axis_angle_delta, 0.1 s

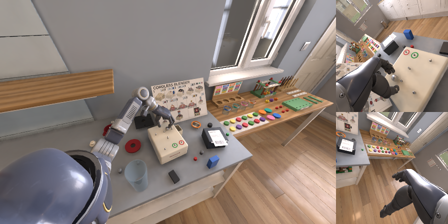R 400 -377 343, 0 0 -100, 100 0 0, 96, tips 15 -12 123, 21 106 124, 4 106 125, -13 107 122, -28 104 102. L 535 297 140, 0 0 -100, -48 88 0, 41, tips 15 -20 124, 23 -74 125, 6 -78 125, -10 -40 66, -21 -39 60. Base. Head 28 39. Camera 108 40 656, 68 37 -64, 48 -88 0

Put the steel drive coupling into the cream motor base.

right position: 0.0 0.0 -0.1; rotation: -0.28 -0.96 0.03 0.1
left position: 0.9 -0.5 0.3; gripper: 4.5; thumb: 0.0 0.2 0.0; index: 0.0 -0.2 0.0; middle: 0.0 0.1 0.0; little: 0.0 0.0 0.0
base: 0.0 0.0 0.0
head: -0.1 0.0
